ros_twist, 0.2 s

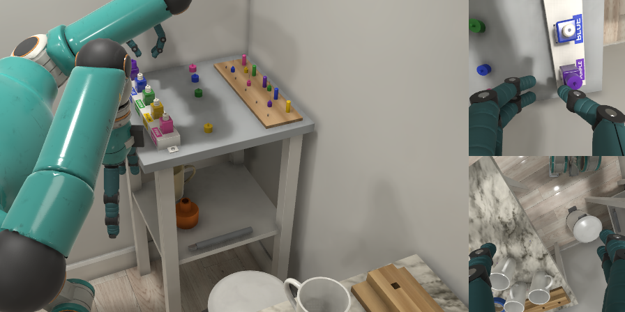R 331 -185 241, 0 0 -100, 0 100 0, 126, tips 0 -75 146, 12 74 147, -12 74 147. L 265 577 112, 0 -1 -100, -98 -19 0, 27, tips 0 22 145, 12 -22 147, -12 -22 147. Base. Camera 504 -875 847, 1 80 -60, 100 0 2

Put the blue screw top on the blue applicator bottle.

right_twist: {linear: {x: 0.000, y: 0.000, z: 0.000}, angular: {x: 0.00, y: 0.00, z: 0.00}}
right_gripper: {position: 0.126}
right_thumb: {thumb_x: 0.000, thumb_y: 0.000, thumb_z: 0.000}
right_index: {index_x: 0.000, index_y: 0.000, index_z: 0.000}
right_middle: {middle_x: 0.000, middle_y: 0.000, middle_z: 0.000}
left_twist: {linear: {x: 0.203, y: 0.047, z: -0.063}, angular: {x: 0.01, y: 0.02, z: 1.18}}
left_gripper: {position: 0.027}
left_thumb: {thumb_x: 0.000, thumb_y: 0.000, thumb_z: 0.000}
left_index: {index_x: 0.000, index_y: 0.000, index_z: 0.000}
left_middle: {middle_x: 0.000, middle_y: 0.000, middle_z: 0.000}
cmd_vel: {linear: {x: 0.000, y: 0.000}, angular: {z: 0.00}}
